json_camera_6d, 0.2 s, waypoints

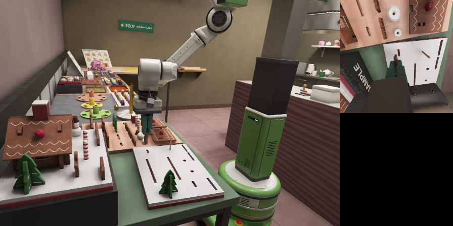R -89 65 782, -7 95 31, 92 -5 38, 7. Base. Camera 404, 7 -95 -31
{"arm": {"position": [-0.089, 0.065, 0.782], "rotation": [-0.376, -0.313, 0.872, 0.924, -0.052, 0.379], "gripper": 0.007}, "base": [0.000, 0.000, 0.000]}

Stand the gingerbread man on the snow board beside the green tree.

{"arm": {"position": [-0.054, 0.084, 0.741], "rotation": [-0.365, -0.311, 0.877, 0.928, -0.048, 0.370], "gripper": 0.008}, "base": [0.000, 0.000, 0.000]}
